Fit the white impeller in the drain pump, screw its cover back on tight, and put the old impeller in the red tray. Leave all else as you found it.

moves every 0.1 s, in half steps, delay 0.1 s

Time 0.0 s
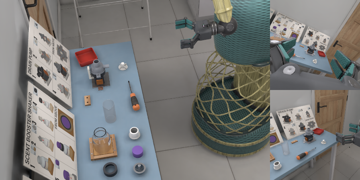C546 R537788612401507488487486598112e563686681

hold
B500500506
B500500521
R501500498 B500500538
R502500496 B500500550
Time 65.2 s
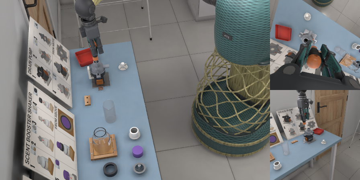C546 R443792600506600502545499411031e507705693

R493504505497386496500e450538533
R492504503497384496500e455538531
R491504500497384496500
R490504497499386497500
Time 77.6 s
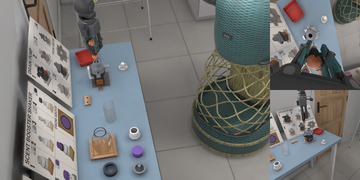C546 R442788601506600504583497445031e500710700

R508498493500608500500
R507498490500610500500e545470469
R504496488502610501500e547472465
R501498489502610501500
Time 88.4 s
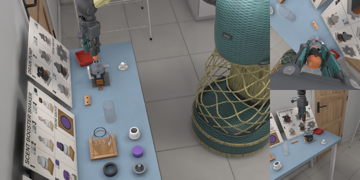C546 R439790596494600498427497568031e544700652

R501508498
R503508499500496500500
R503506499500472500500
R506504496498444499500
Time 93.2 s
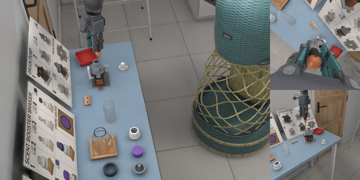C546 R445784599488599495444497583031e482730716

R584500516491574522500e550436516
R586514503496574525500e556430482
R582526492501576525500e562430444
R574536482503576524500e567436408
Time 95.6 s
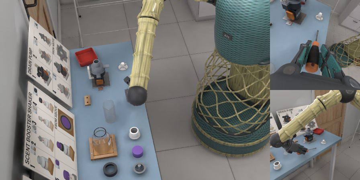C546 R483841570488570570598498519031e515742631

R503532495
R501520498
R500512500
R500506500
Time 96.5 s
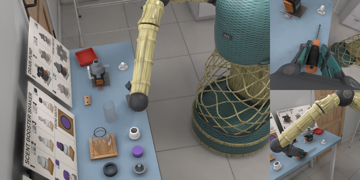C546 R483846569487570570598498519035e515745629

hold
hold
hold
R502476483e500502500
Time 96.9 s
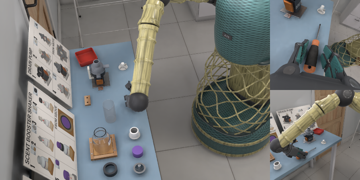C546 R483846569487570570598498519050e515745629

R504452471498498499500
R494434481498482499500
R481428506500464500500
R464430540499446502500
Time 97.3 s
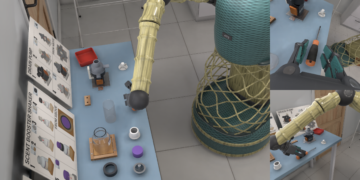C546 R483838565484571569597498525050e517742630

R450440564499432502535e499394591
R446440576500424500500e490394614
R446442576500424500500e489400629
R447444574497426501500e484410642
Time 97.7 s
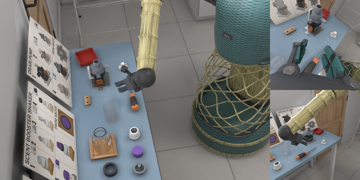C546 R473824577453570553574499567066e517721648

R449448575498426499500e477424656
R447456578498424499500e470440669
R446464580498426499500e465460680
R448476577498432499500e472476670
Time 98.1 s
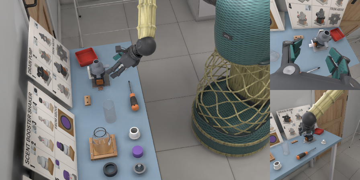C546 R461813594431571518525499597085e513704682

R452488572498436499500e476492663
R460494561498446499500e472510643
R469496547498460499500e473520619
R481498529500476500500e483518574
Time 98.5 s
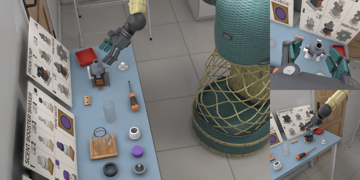C546 R450809609431571484477500597085e507702717

R492498512499490502500e493508532
hold
R500500500500500500500
hold
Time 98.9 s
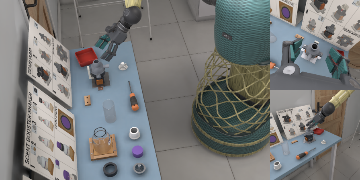C546 R448809613433570475466500594085e505704727

hold
R485516495500500500467
R468532488
R462540487
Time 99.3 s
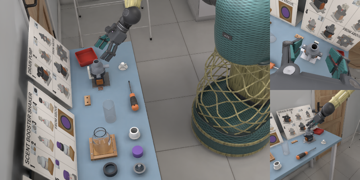C546 R446810613433570475465500594085e504705727

R466536487e473524477
R474528489500500500500e476522481
R478524491e483518485
R487514495e491510491
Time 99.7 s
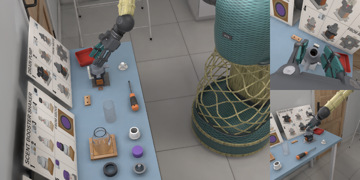C546 R438818611434571476466500594052e498710721

R495504497e496504496
R500498500e498502499
hold
R500500500500500500460
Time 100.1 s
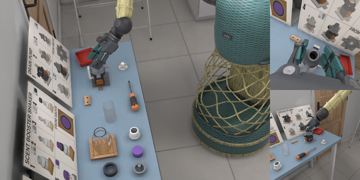C546 R436820610434571476466500594052e497711720

R500500500500500500460
R503500499500500500460
R503500499500500500466
hold
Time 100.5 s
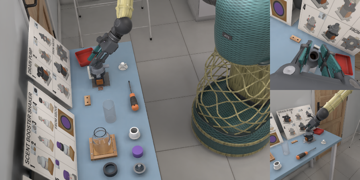C546 R436820610434571476466500594030e497711720

hold
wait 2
R500470500
R502442496e521478515
R514436476e524476497
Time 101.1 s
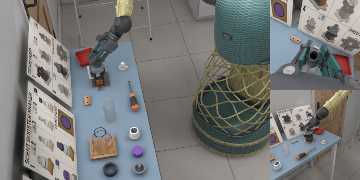C546 R436816610434571475466500594030e498710721

R529450447e523478464
R540476417e519484427
R549500399e516494403
R552524397e511506394
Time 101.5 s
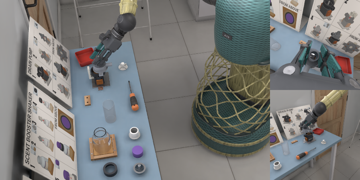C546 R443808596434571476466500594030e503705714

R548544405e506516395
R536570429e496526406
R527592451e488538418
R516594472e482540437
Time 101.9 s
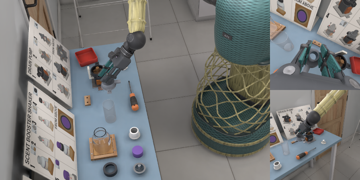C546 R453820578434571476466500594030e504709691

R508582488e480538456
R504558497e482528473
R502540501500500500500e488520483
R500520500
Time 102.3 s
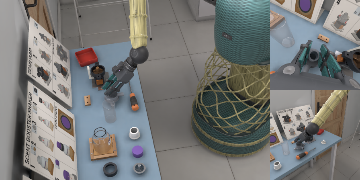C546 R454837575434571476466500594030e500717679

hold
hold
R500500500500500500525
hold
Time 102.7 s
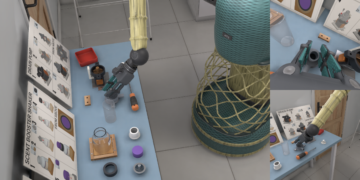C546 R454838575434571476466500594030e500718679

hold
R502500501
hold
hold
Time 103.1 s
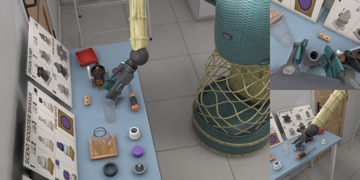C546 R454838575434571476466500594055e500718679

hold
R514474507
R528448516500500500495e520464531
R521428538e520456557
R501426559e515456581
